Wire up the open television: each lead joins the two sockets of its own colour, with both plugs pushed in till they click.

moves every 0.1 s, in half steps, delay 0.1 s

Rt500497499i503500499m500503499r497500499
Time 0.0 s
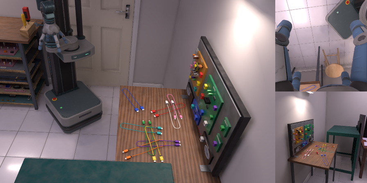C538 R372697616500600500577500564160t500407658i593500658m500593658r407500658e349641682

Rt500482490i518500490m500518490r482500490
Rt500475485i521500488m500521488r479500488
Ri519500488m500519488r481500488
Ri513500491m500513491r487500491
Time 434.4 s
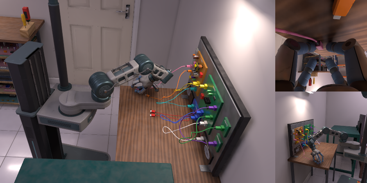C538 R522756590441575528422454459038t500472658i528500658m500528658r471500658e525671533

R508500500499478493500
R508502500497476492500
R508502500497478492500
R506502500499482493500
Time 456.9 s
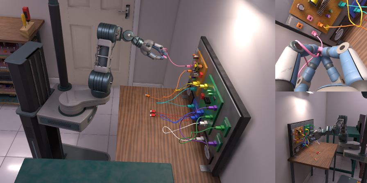C538 R560685586591540490463590522014t500480658i513500654m500512658r488500657e473633544

R562496511511506480500e515512547
R561498504510506479500e515514547
R558498502511504477500e515514544
R554500497511502477500e515516541
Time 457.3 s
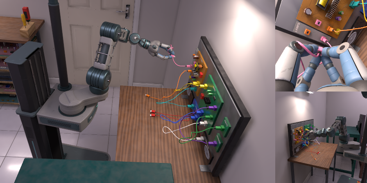C538 R574684588595528487477592531014t500480658i513500654m500512658r488500657e476636554

R548502492511502477500e515516538
R541506487510502479500e515518535
R537506483510500479500e514520531
R530508479510500479500e514520525
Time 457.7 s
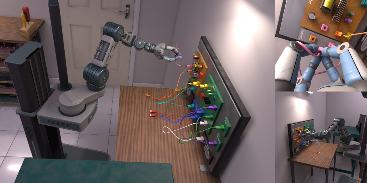C538 R584683587598516487490592538014t500480658i513500654m500512658r488500657e480639562

R524510476510500482500e513522521
R521510476509500483500e511520517
R517510475507498484500e510520513
R511510475507498487500e510518510
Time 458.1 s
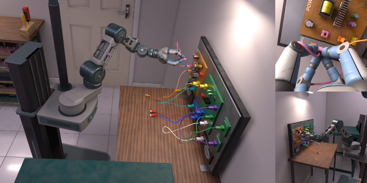C538 R591685582599502487504589545014t500480658i513500654m500512658r488500657e482644567

R509508475506498489500e508518506
R506508477504500490500e507516504
R503508480503500492500e504516504
R501506484503500494500
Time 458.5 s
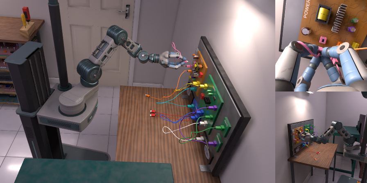C538 R593686578599494489511587548014t500480658i513500654m500512658r488500657e484648569

R501504487503500494500
R501502490
hold
hold
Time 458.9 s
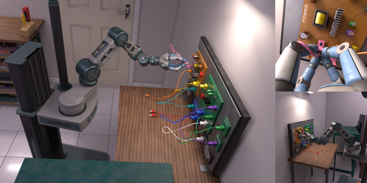C538 R593688575599490488514585550014t500480658i513500654m500512658r488500657e485650569

R500500500
hold
hold
hold
R517498497500498500500
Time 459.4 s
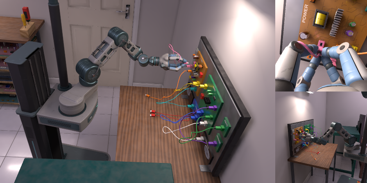C538 R593688574599490488515585550014t500480658i513500654m500512658r488500657e485650569

R534498497
R538500496
R528500500
R516498501
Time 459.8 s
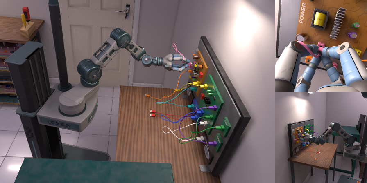C538 R599688574599490489514585550014t500480658i513500654m500512658r488500657e489651567

R510498499
R508500500
R507500501
R506500500
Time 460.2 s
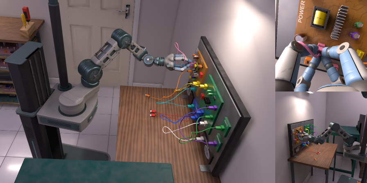C538 R601687574599490489514585550014t500480658i513500654m500512658r488500657e491651567

R507500499
R510500499
R511500500
R516500501
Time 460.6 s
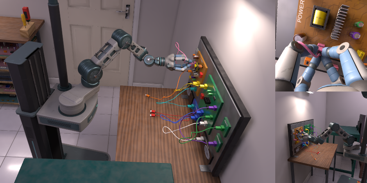C538 R602687574599490489514585550014t500480658i513500654m500512658r488500657e491652567

R520500503
R523500503
R523500500
hold
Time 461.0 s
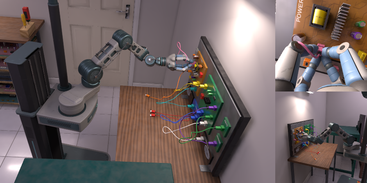C538 R604688574599490489515586550014t500480658i513500654m500512658r488500657e493653567

hold
hold
R506500500t500498500i506500502m500510499r489500500
R496500501t500489500i521500504m500517499r483500500
R494500500t500488499i524500504r484500500
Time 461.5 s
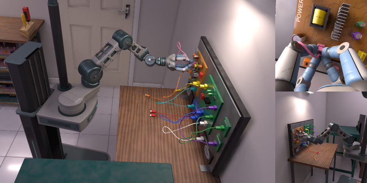C538 R604688574599490489515585550014t500480658i513500654m500513658r488500658e493653567

Rt500490499i522500503m500512500
Rt500496499i505500500m500508500
R494498500i497500499
R479498499t500504499i488500496m500491497r509500497
